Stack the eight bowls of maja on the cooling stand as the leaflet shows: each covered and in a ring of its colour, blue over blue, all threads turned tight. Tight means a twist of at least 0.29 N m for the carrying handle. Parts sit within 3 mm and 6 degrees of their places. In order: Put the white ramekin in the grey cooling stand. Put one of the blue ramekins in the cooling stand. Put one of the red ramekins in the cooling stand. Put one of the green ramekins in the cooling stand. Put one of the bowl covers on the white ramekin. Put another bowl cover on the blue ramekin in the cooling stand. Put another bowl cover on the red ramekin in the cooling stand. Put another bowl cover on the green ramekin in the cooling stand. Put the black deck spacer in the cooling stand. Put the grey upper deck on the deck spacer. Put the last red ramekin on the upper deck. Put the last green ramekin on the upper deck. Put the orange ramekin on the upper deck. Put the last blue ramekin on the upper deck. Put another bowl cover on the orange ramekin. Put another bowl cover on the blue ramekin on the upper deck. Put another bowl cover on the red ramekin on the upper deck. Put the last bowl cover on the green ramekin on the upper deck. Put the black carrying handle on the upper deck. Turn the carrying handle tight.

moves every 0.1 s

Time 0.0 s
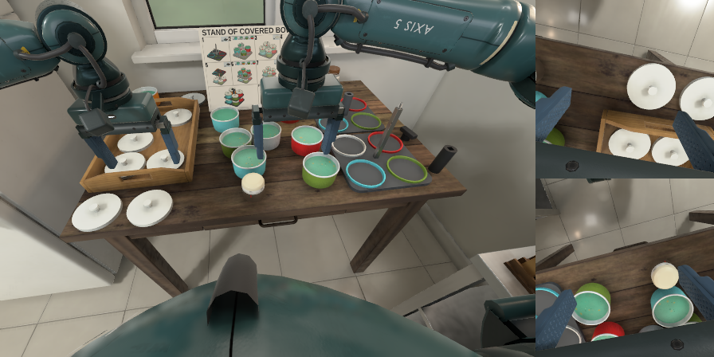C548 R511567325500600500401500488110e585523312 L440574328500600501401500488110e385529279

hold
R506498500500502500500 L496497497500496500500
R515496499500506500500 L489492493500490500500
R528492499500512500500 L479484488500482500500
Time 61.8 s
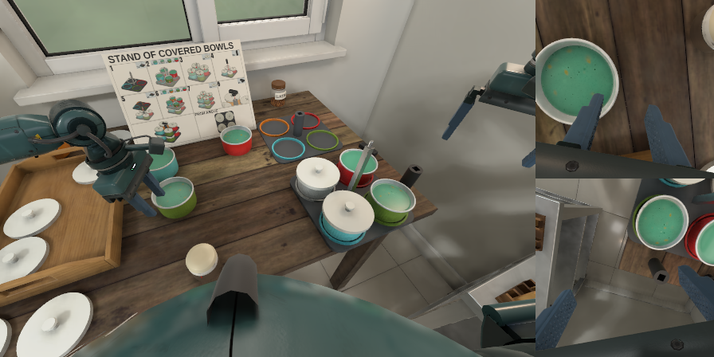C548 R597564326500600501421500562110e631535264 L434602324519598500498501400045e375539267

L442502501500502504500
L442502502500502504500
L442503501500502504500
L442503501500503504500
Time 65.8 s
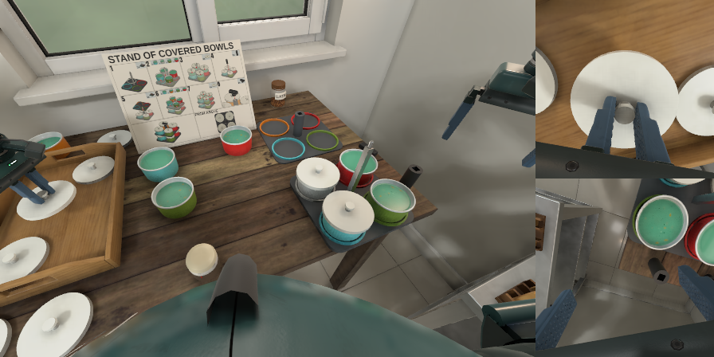C547 R597564326500600501421500562110e631535264 L369604331499600501483501401020e371539256

L548485515500503500500
L547484515500503500500
L544484514500503499500
L533488511500502499500
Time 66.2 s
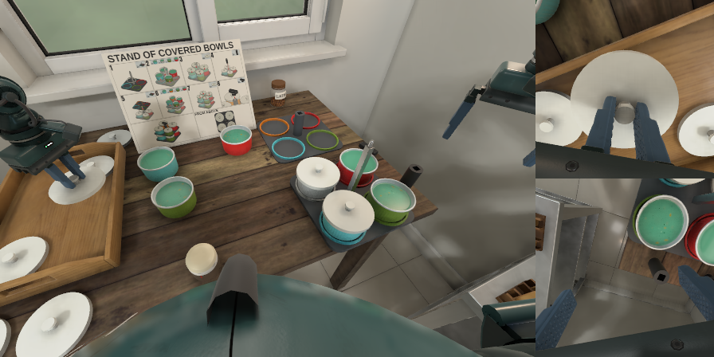C548 R597564326500600501421500562110e631535264 L387597337500600501479501402020e373537263

L522493507
L511497504500501500500
hold
hold
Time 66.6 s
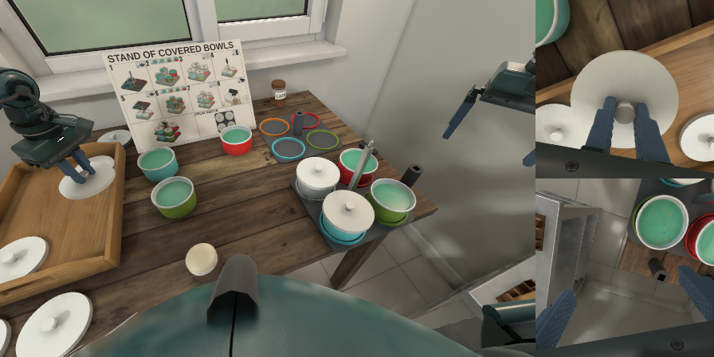C548 R597564326500600501421500562110e631535264 L391596339500600501478501402020e375536265

hold
B500499497
B501496487
B502492472
B503487457
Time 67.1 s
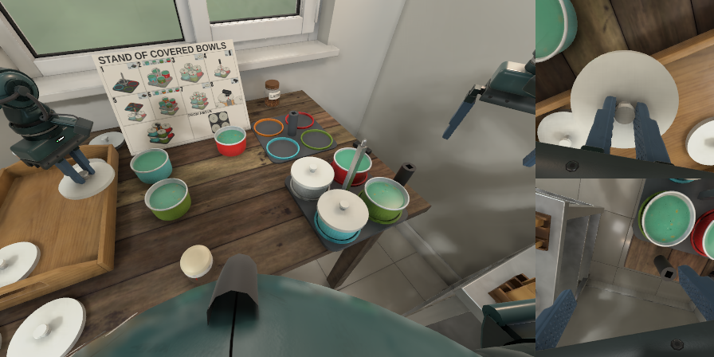C547 R597564326500600501421500562110e632535264 L391596339500600501478501402020e375537265

B504483444
B505479435
B505478428
B505477424
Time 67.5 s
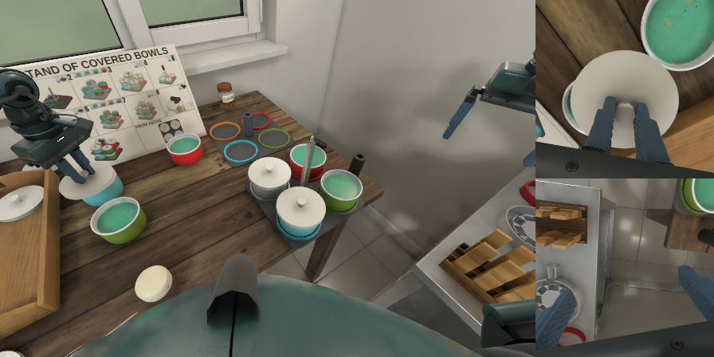C548 R597564326500600501421500562110e631535264 L391596338500600501478500402020e375536265

B505477423
B505477426
B504479433
B504482442
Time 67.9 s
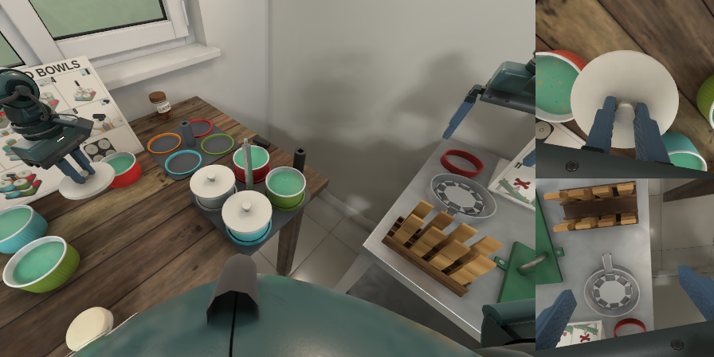C548 R597564326500600501421500562110e631535264 L391596338500600500478500402020e375536265

B503486453
B503490466
B501495481
hold
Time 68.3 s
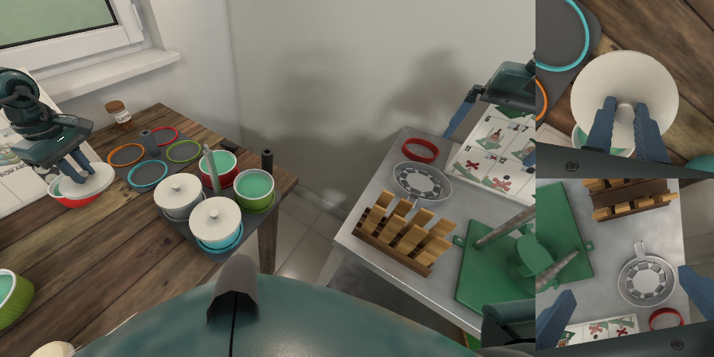C548 R597564326500600501421499562110e631535264 L391596338499600500478500402020e375536265

hold
hold
hold
hold
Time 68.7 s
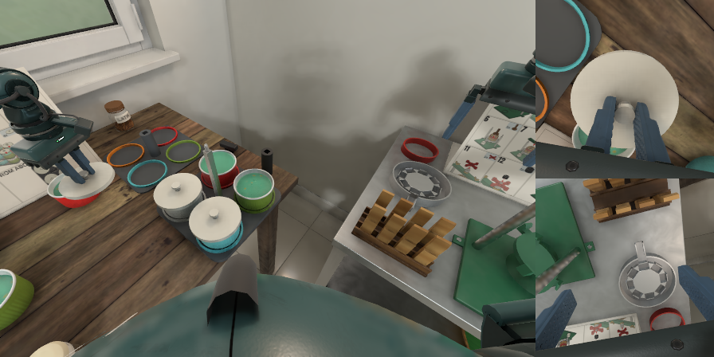C548 R597564326500600501421500562110e631535264 L391596338500600501478501402020e375536265

hold
L506493502
L515487505500501500500
L532489510500502500500
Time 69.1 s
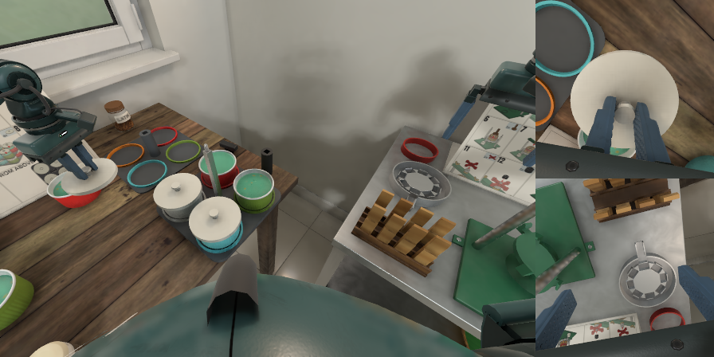C548 R597564326500600501421500562110e631535264 L395593340500600501477501403020e376536267

L546496515500503500500
L554501517500504500500
L556501518500504499500
L556501518500503499500
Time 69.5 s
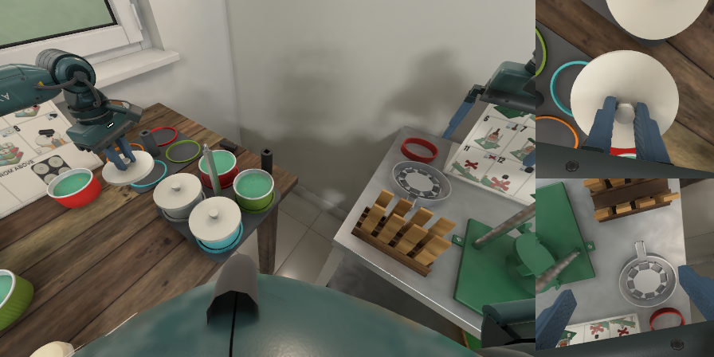C548 R597564326500600501421500562110e631535264 L417592347500600500472500404020e383536278

L556500518500503500500
L555501517500503500500e533497531
L555501517500504499500
L555501518501504499500
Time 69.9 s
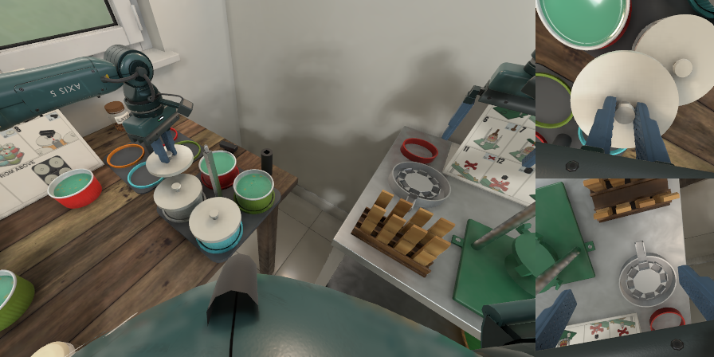C547 R597564326500600501421500562110e631535264 L440593354501600500467500405020e397536291

L556501518501503500500
L555501518500503500500
L551502516500503500500
L535508511
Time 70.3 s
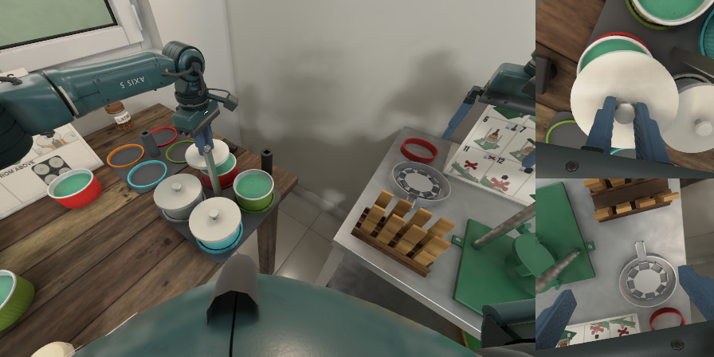C548 R597565326500600501421500562110e631535264 L462594361500600500463500407020e415536301

L519512506501501499500
L506510503501501499500
hold
hold
hold
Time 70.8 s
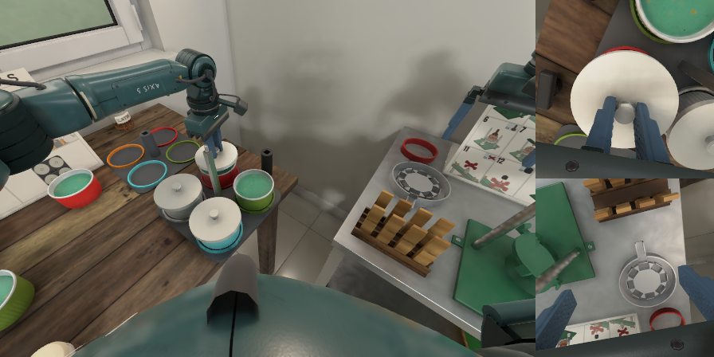C548 R597564326500600501421500562110e631535264 L465597363501600500463501407020e420538303

hold
L499505500
L499511500500500501500
L499513500
L500510500
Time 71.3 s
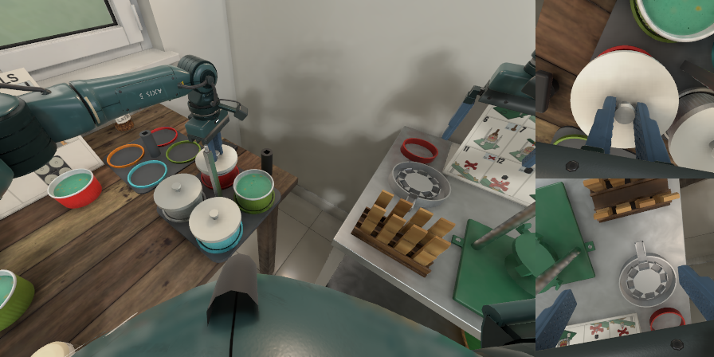C548 R597564326500600501421500562110e631535264 L465601363500600500463500407020e420540303

L500509500
L500508500
L500505500
L500502500
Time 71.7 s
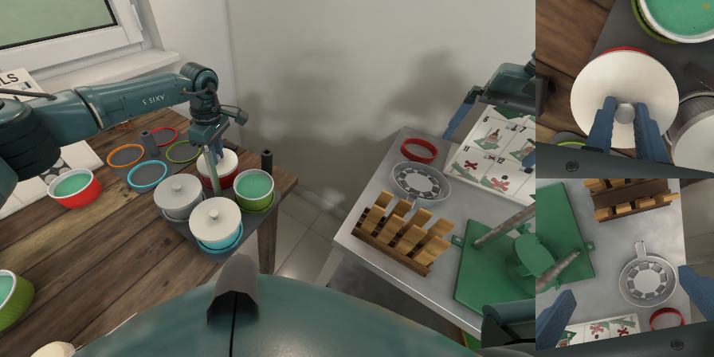C547 R597564326500600501421500562110e631535264 L465604363500600500463500407020e420541303

hold
hold
L500501500500500500515
hold
L500501500
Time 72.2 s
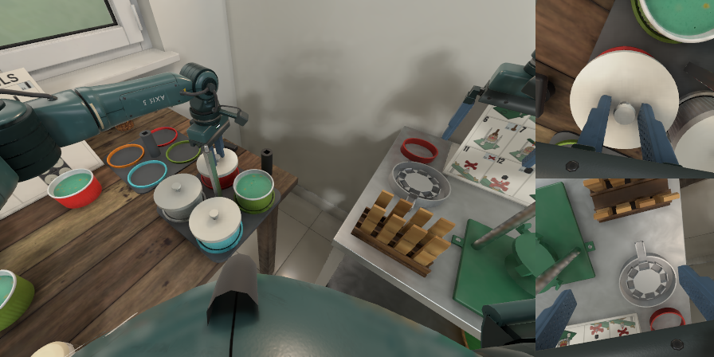C548 R597564326500600501421500562110e631535264 L465604363500600500463500407034e420542303

hold
L500494500
L499482500
L491472495500499501500
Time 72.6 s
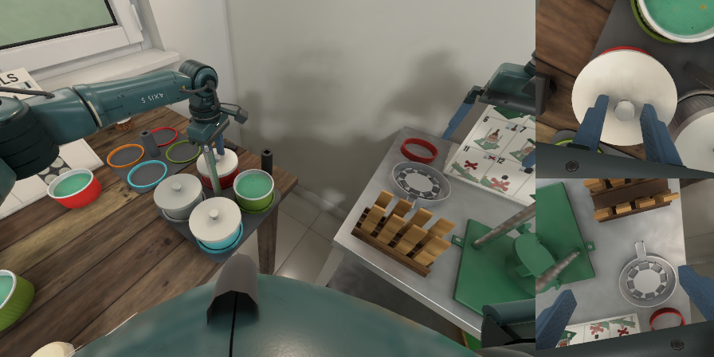C548 R597564326500600501421500562110e631535264 L465601363500600500463501407035e420540303

L477470487500497502500
L464477480501495502500
L454491475501494503500
L449501472501493504510
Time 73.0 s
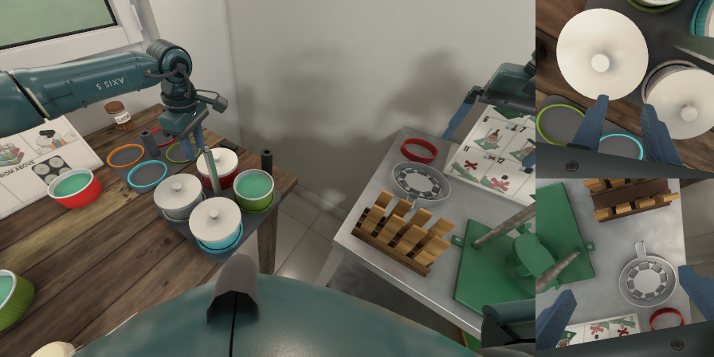C547 R597564326500600501421500562110e631535264 L451592355497600502468501405035e406535297

L448505471500493504500
L449504471500493503500e460495468
L448504471500493504500e464496468
L448504471500493504500
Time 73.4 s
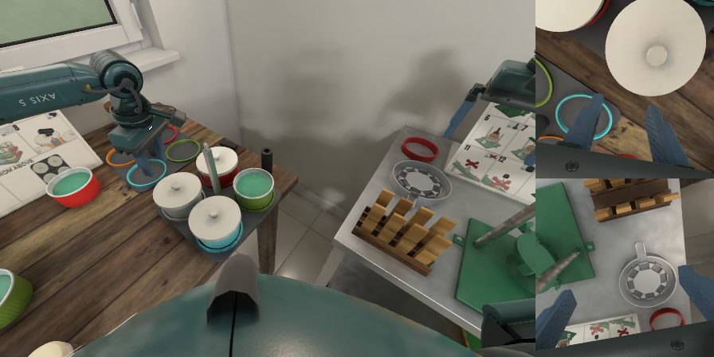C548 R597564326500600501421500562110e631535264 L430593343491600503478501402045e388533283

L449504471500493504500
L448505471500493504500
L449503472500493504500
L448504471500493504500
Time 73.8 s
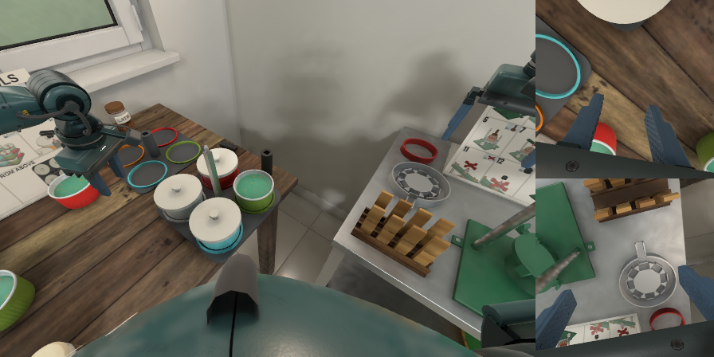C548 R597565326500600501421500562110e631535264 L408596331486599502488500401045e376535267

L449504471500493504500
L449504471500493504500
L449504471500493504500
L448504471500493504500
